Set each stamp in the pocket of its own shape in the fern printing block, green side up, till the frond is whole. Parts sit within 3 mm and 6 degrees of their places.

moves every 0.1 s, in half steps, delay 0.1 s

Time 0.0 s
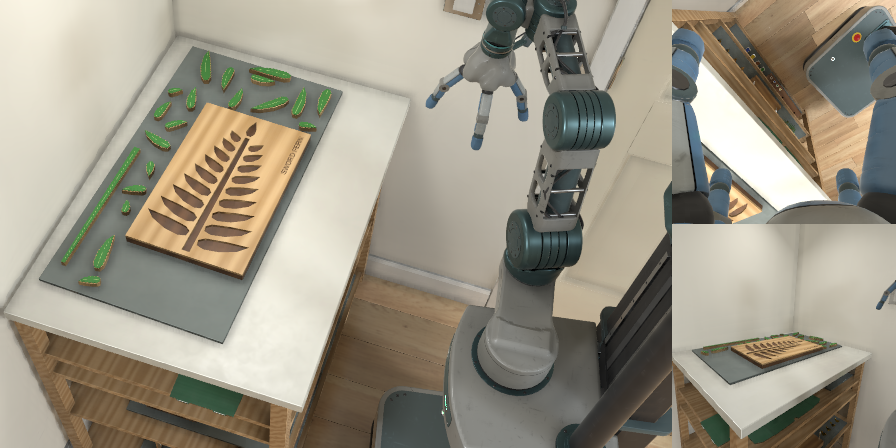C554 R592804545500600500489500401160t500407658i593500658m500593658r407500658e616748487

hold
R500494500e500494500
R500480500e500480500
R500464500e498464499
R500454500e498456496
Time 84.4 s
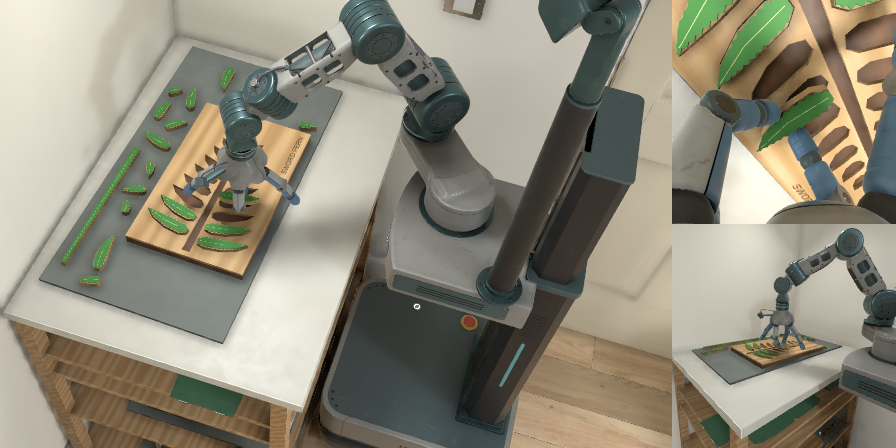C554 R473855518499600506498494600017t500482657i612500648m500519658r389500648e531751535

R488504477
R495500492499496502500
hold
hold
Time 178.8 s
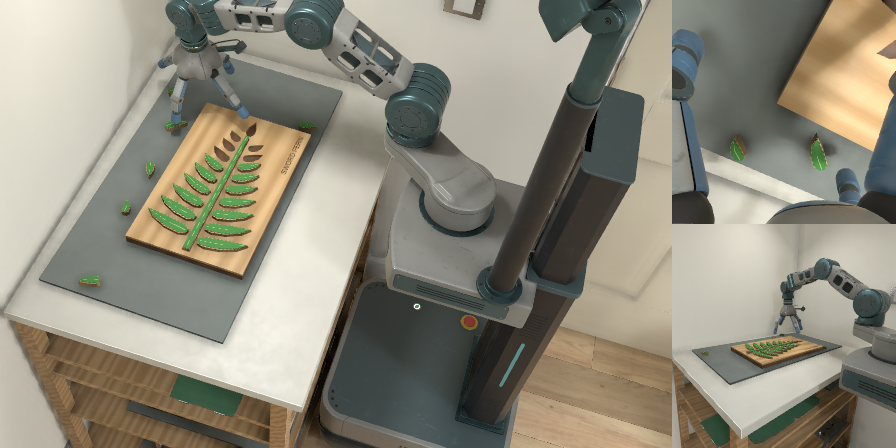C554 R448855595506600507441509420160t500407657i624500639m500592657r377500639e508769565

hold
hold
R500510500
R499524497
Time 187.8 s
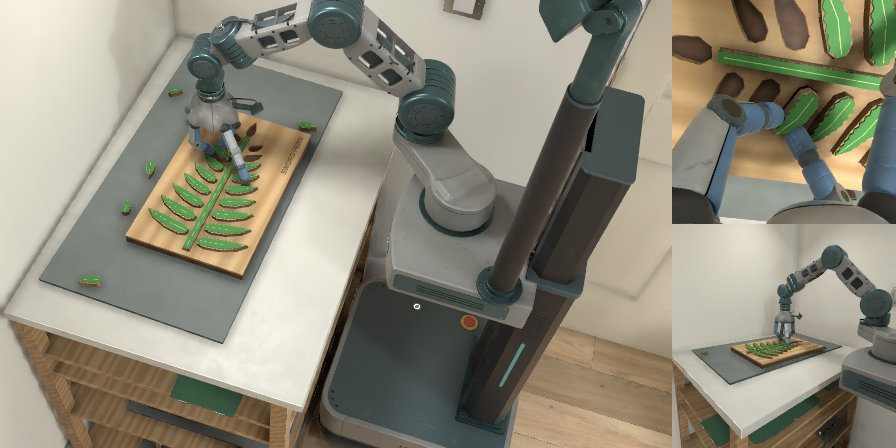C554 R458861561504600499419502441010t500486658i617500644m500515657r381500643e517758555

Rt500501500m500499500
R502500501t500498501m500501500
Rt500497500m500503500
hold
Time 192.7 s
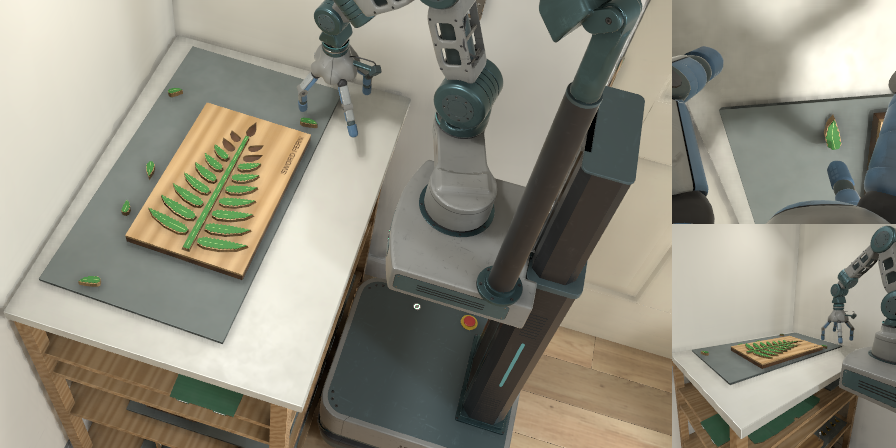C554 R523855596507600505402507483128t500427658i624500638m500574658r376500638e565741566

R484500483503588507500t500510500m500489500
R487500487502588508500t500510500m500489500
R485500486500588507500t500511500m500489500
R487500487501588505500t500511500m500489500
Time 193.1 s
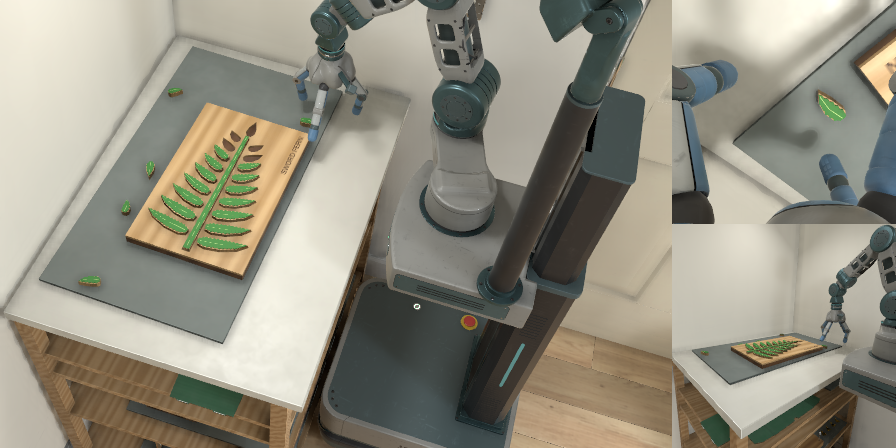C554 R520855593505600504408503539105t500438658i624500638m500563658r376500638e564741566

R488500488501588505500t500512500m500488500
R487500487500588504500t500512500m500488500
R486500489500588504500t500513499m500488499
R486502489500588504500t500513499m500487499
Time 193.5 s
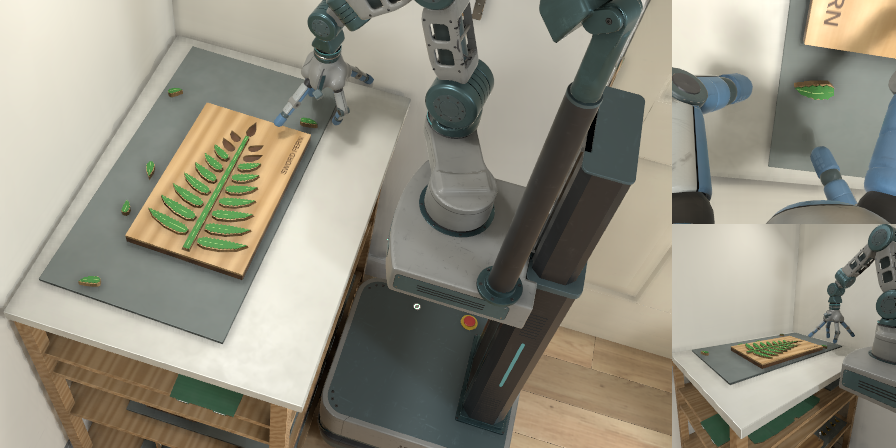C554 R518855590503600502451499587077t500453658i624500638m500549658r376500638e562740565

R487502487500586504500t500513500m500487500
R488502488498580503500t500512500m500488500e497502501
R491502492498562503500t500512500m500488500
R494502494499542502500t500506500m500488500
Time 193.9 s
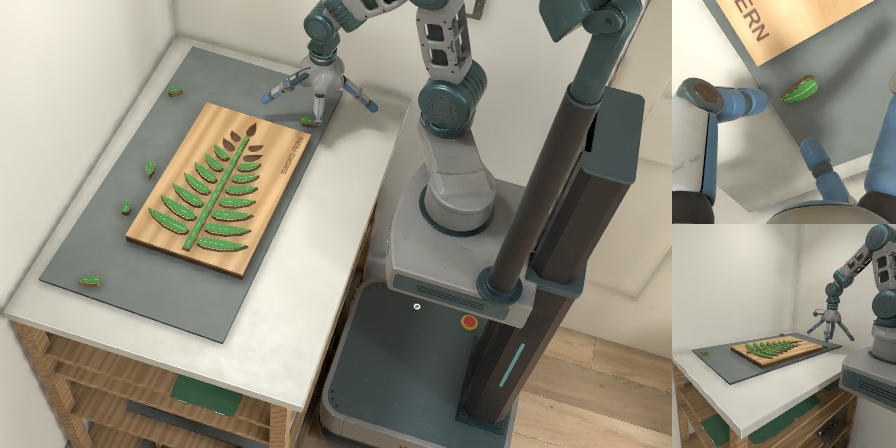C554 R514856588501600501511499599045t500470658i624500638m500534658r376500638e560740564

R496502495499522502500t500505500m500495500
Rt500503500m500495500
Rt500504498m500496498
Rt500509496i498500502m500486494r505500504
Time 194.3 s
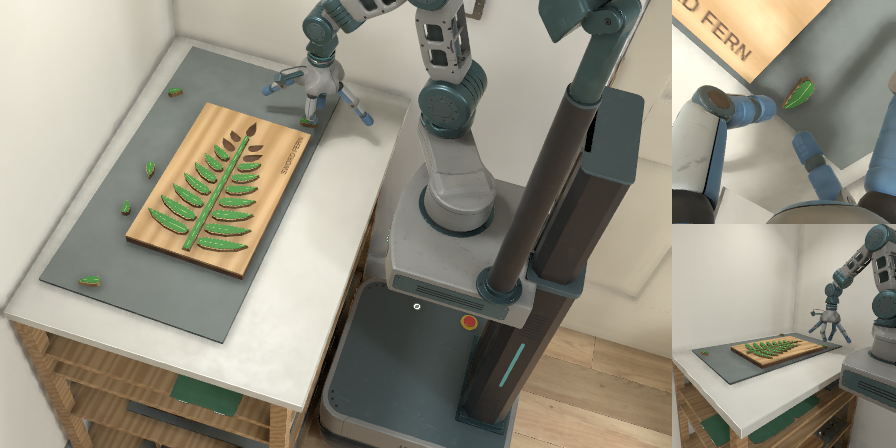C554 R514856587500600500531500595027t500478658i624500638m500524658r376500638e560740564

R499502502t500502499i500500499m500497499r500500501
R494518506t500504499i498500502m500494498r504500503
R491536511t500504499i494500505m500494498r507500505
R492544509t500497502i501500499m500503502r498500498
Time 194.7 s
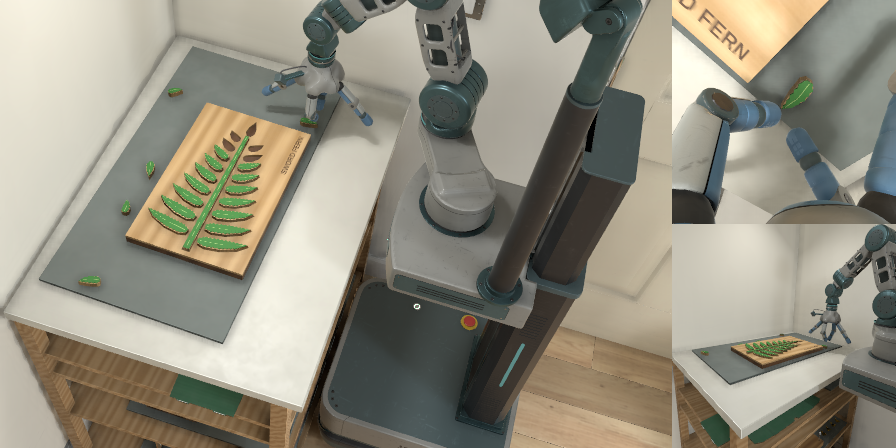C554 R513857588500600500531500595014t500483655i623500639m500516655r378500640e559741565

R498540503t500494503m500507504
R500530500
R500518500
R500508500
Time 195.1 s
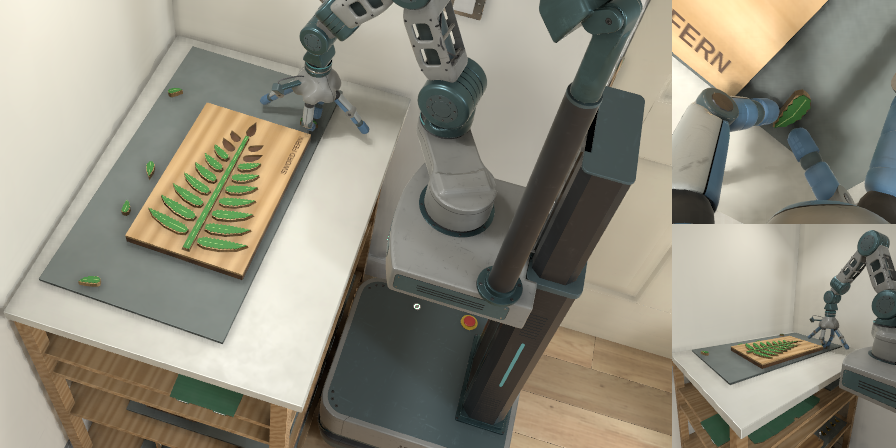C554 R512866589500600500531500595020t500480657i623500639m500520657r377500639e552744568

hold
hold
Rt500505500m500494500
hold
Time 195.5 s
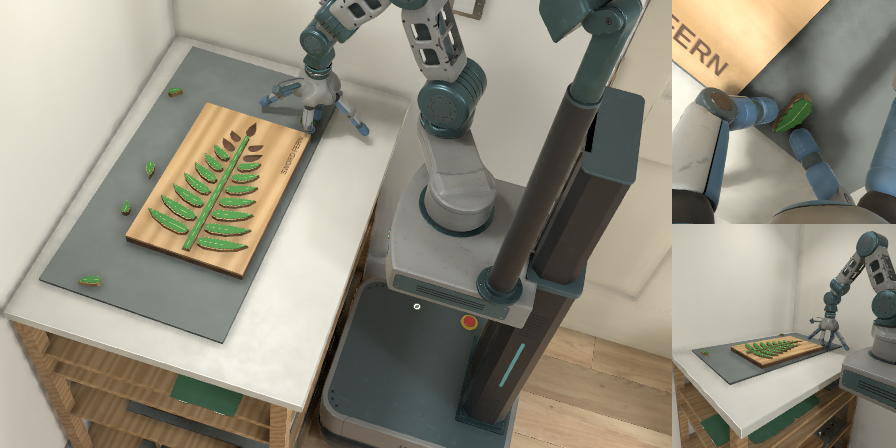C554 R512867589500600500531500595022t500480658i624500638m500521658r376500638e551744569

Rt500506500m500494500
Rt500505500m500494500
Rt500506500m500494500
Rt500502499m500496498
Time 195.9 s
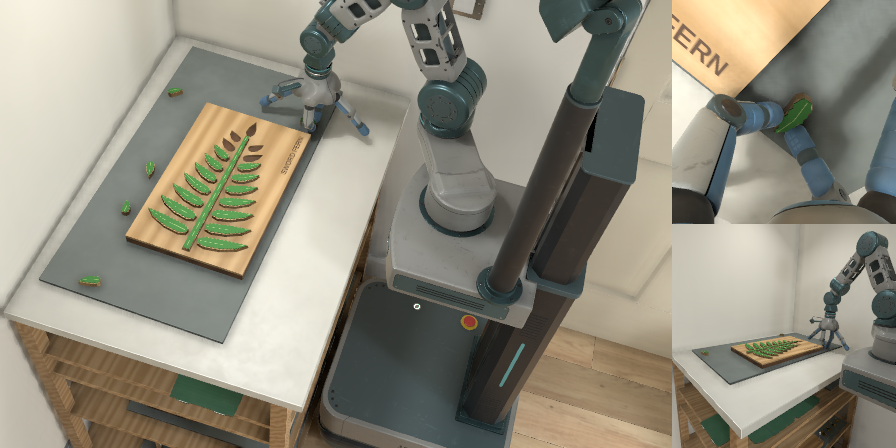C554 R512867589500600500531500595009t500486658i624500638m500514659r376500638e552744568

Rt500502498i496500503m500495497r503500503
R500492500i495500504m500495496r504500504
R500480500i494500505m500496497r506500505
R500468500i495500504r505500504
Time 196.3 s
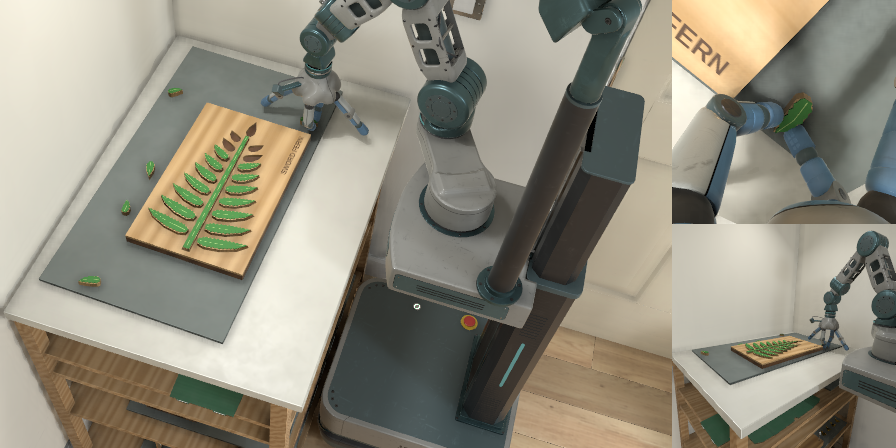C554 R512866589500600500531500595009t500486658i620500641m500514658r379500641e552744568

R500458500
R500456500i497500503r504500503
R500462500
R498478499
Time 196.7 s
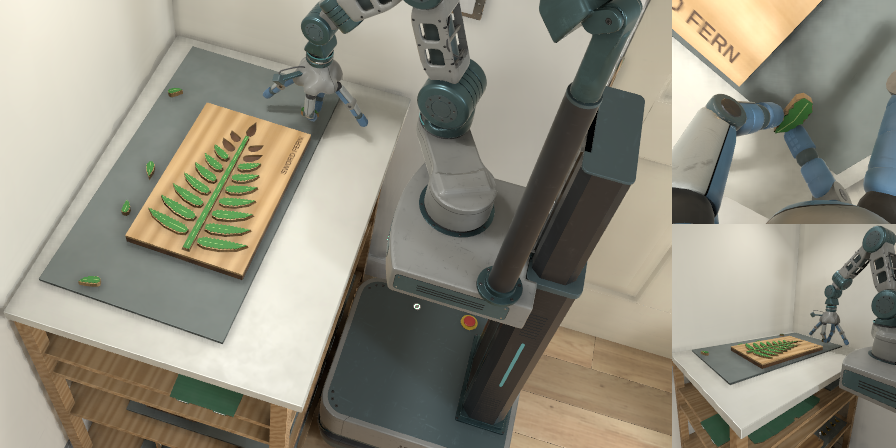C554 R513857589499600500531500595009t500486658i616500645m500514657r384500645e557741565

Ri501500499
Ri503500497
hold
R498500499500498500500
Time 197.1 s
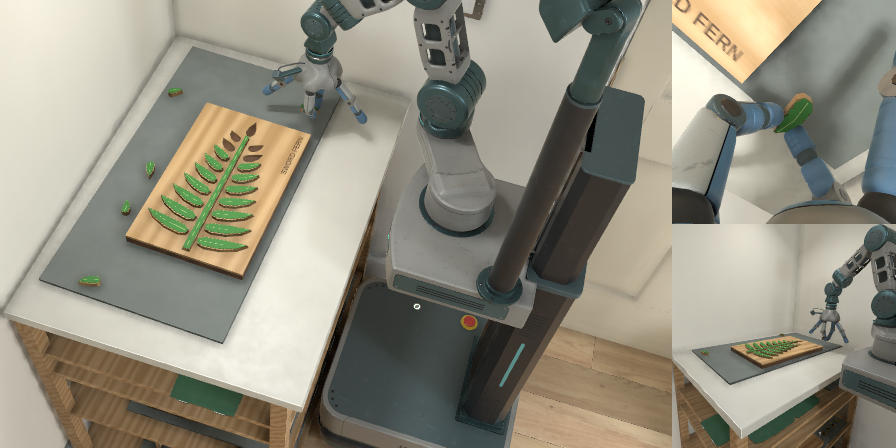C554 R512855589500600500531500595009t500486658i617500645m500514657r386500646e559740564

R489498495500482500500
R474496489501464498500
R458494481501442498500
R445494479500424500500
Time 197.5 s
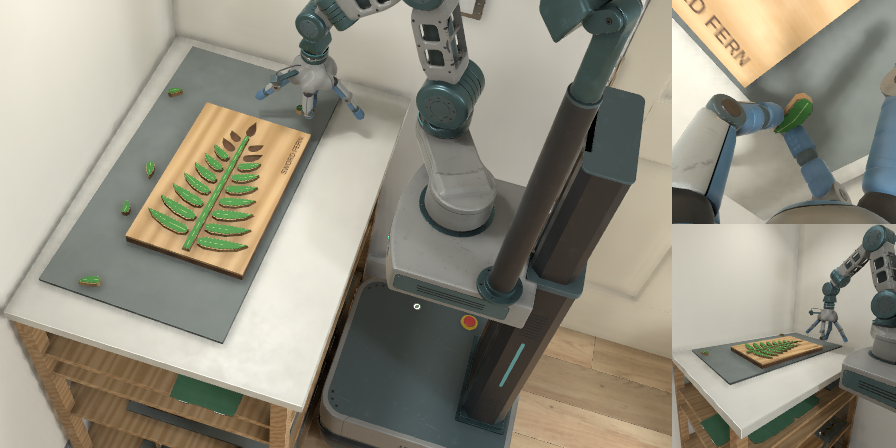C554 R509855587500600500513500599009t500486658i618500644m500514657r386500646e557741564

R440496475498416499500
R440498475498414499500
R439500473500414500500
R439500473499416502500
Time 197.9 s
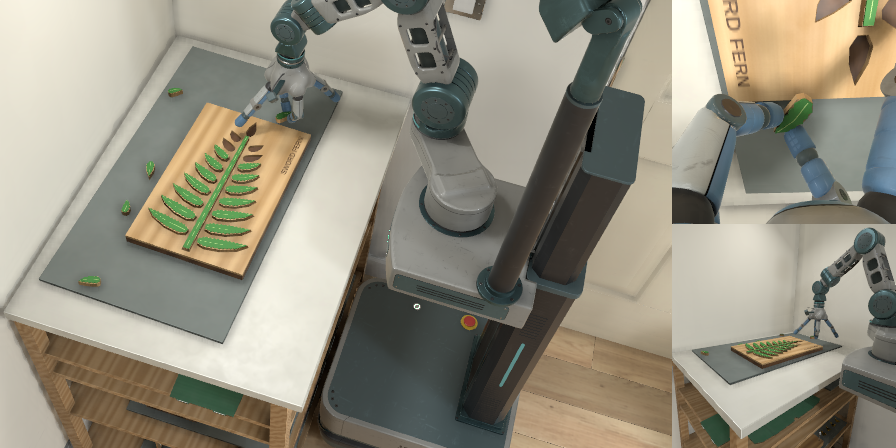C554 R496854582501600500453501588009t500486658i618500644m500514657r386500646e549743563

R441500474500416500500e463520496
R440500475500414500500
R440500475499414502500
R438500474497416501500
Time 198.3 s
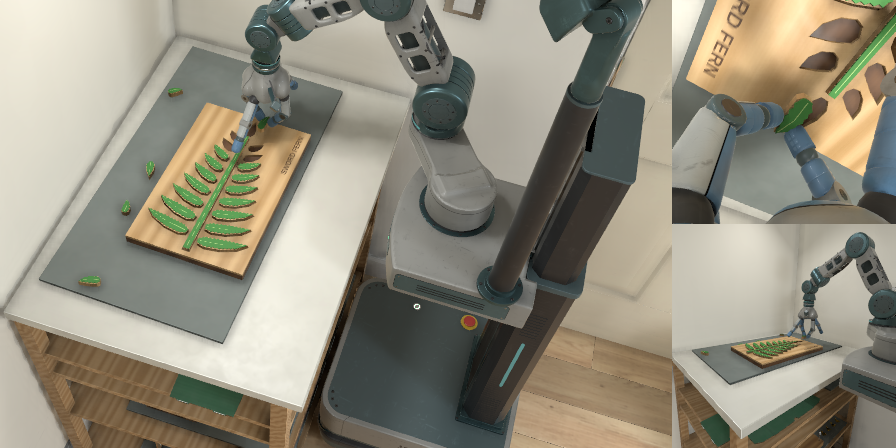C554 R482854576501600500407501536009t500486658i618500644m500514657r386500646e538748562

R440502475498416499500
R440502475500416500500
R443504475499418502500
R447506475499422502500
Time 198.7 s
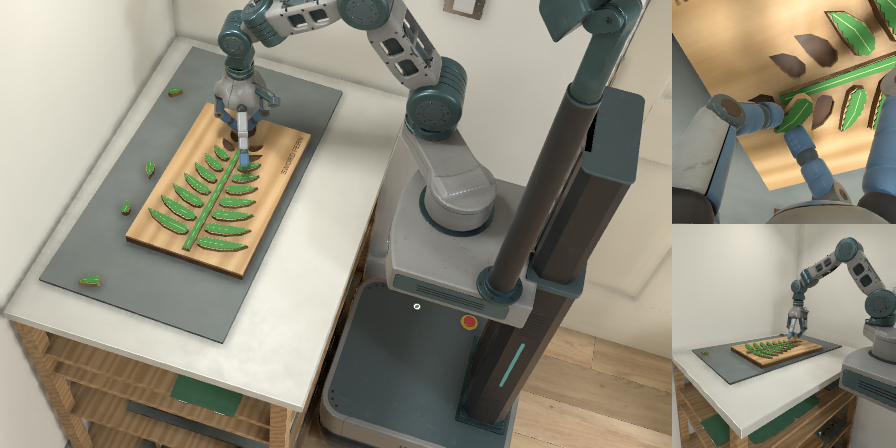C554 R470854571502600499402502482009t500486658i618500644m500514657r386500646e531751560

R458508481499440502500
R471506487500460500500
R487502494500480500500
R496500500
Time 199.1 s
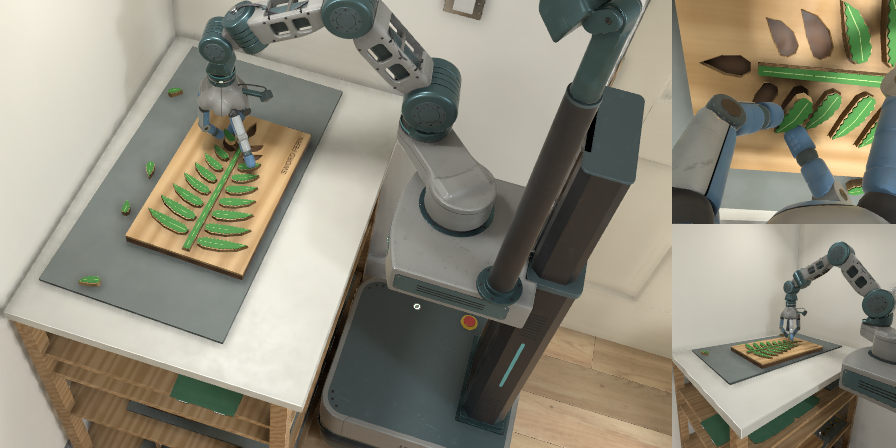C554 R462856567502600499416501446009t500486658i618500644m500514657r386500646e524755558

hold
R500500500500500500500
hold
R500502500t500503498m500497499
R500514500
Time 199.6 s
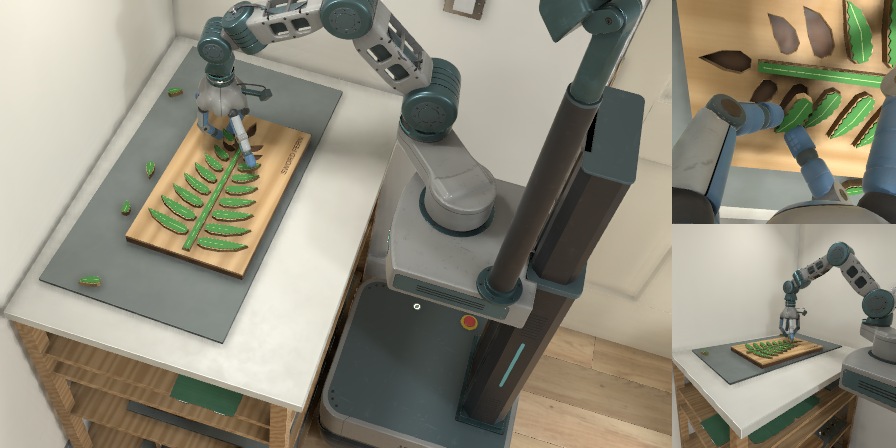C554 R462856568502600499417501445009t500486658i618500644m500514657r386500646e523755558

R500524500
R500522500
R500514500
R500510500
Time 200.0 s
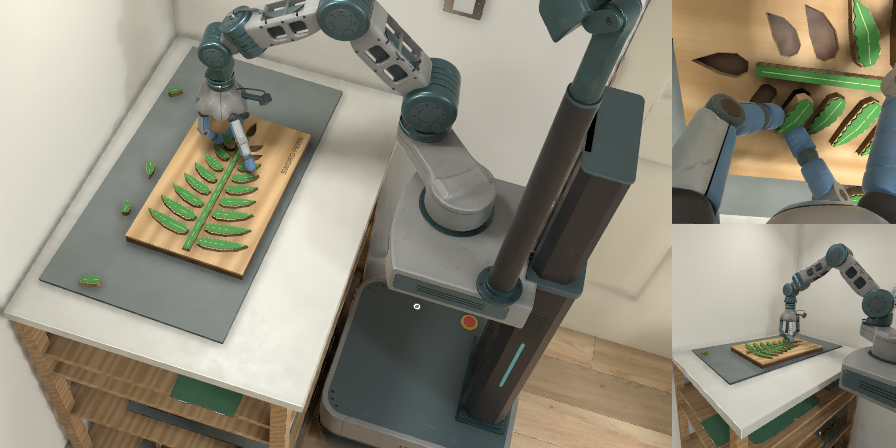C554 R462859568502600499417501445009t500487657i618500644m500514658r386500646e522756558

R500508500
hold
R502502501t500501500m500497499
Rm500499500
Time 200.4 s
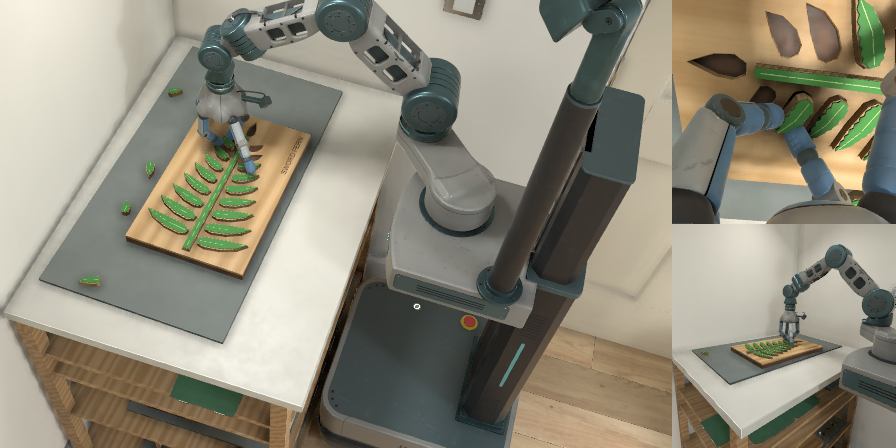C554 R462861568502600499417501445008t500487657i618500644m500514658r386500646e521757558

R503502502t500499500m500501500
Rt500498499m500503500
hold
Rt500499500
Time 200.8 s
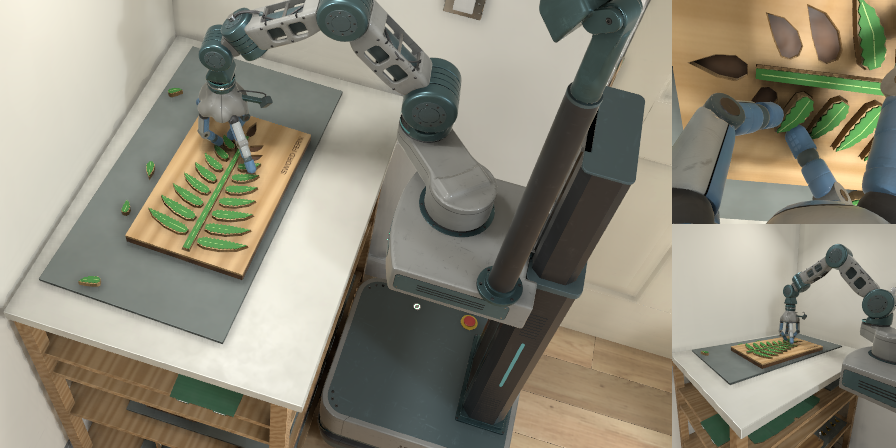C554 R463861568502600499417501445012t500485657i618500644m500516658r386500646e521757558

hold
R500500500
R500490500m500502501
R498480503t500494500i501500499m500508500r498500499
R491476518499508497500t500482500i503500497m500519500r494500496
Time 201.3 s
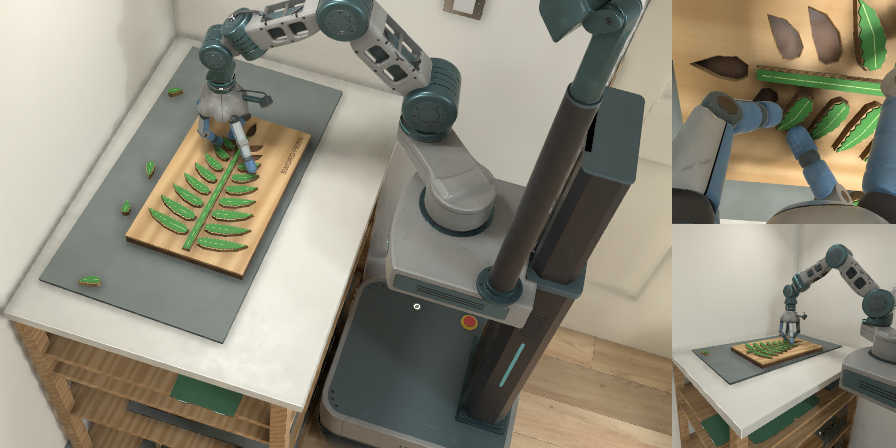C554 R463860568502600499417501445014t500484657i618500644m500517658r386500646e522757558

R482482538500520496500t500471501i504500496m500528500r493500494
R467488562500534496500t500469501i504500496m500534500r494500495
R458490582503544495500t500464500i503500497m500537499r496500496e462542531
R454492591503548495500t500464499i502500498m500538499r497500497
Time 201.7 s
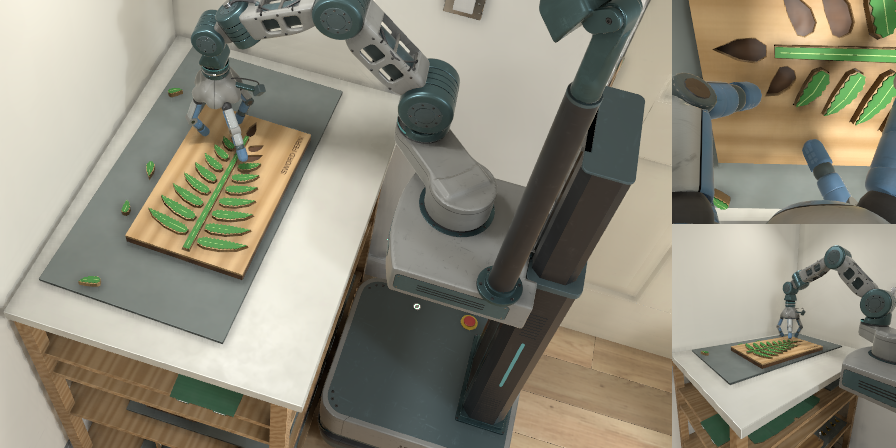C554 R459856575504600499410503457070t500456658i622500640m500544658r379500641e519759561

R456494592503550495500t500465500m500535500
R456496588503548495500t500479500i501500499m500524499
R458498585506544494500t500488499m500513499
R467502566505534496500
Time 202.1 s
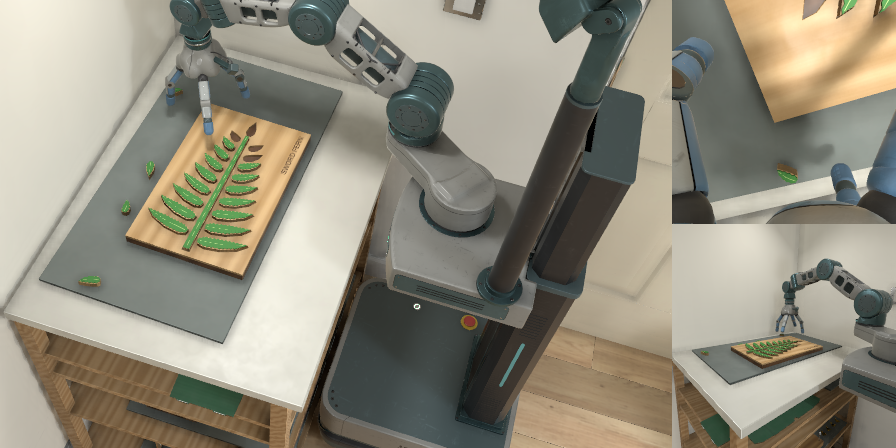C554 R450854595508600498401508491156t500412658i623500638m500587658r377500639e508771569

R477506542504524498500
R489504519
R495502504
R500500500502500501500
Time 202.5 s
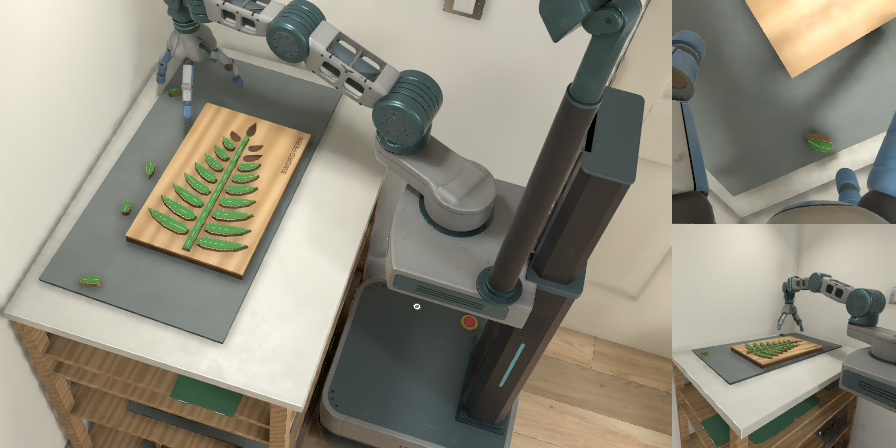C554 R445855605511599498401511510160t500408657i624500638m500592658r376500639e499784570

hold
hold
R500512500
R500524500
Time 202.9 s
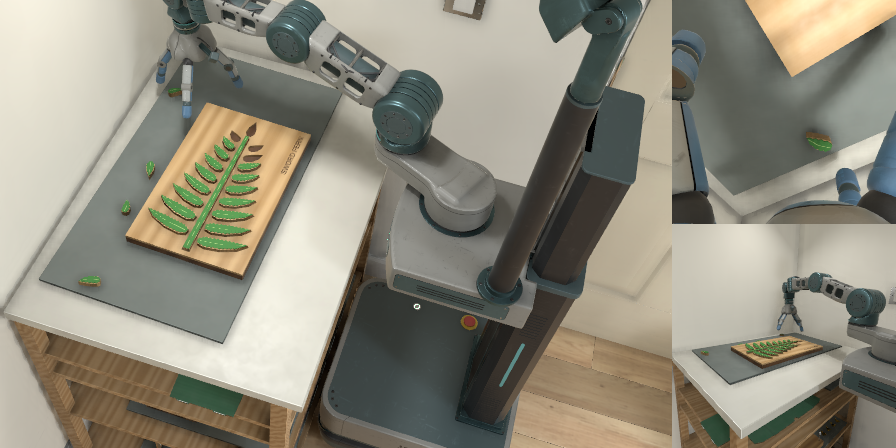C554 R445855605510599498401510510160t500408657i624500638m500592658r376500639e500783570

R502534501
R500538500
R498534499
R500524500
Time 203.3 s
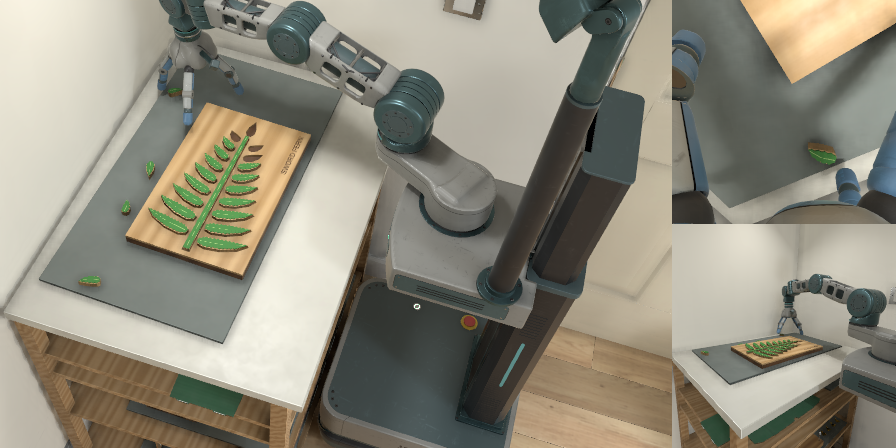C554 R445862605510599499401510510160t500408657i624500638m500592658r376500639e500786571

R509512501502500501500
R520502502
R531498503
R537498501e533470515
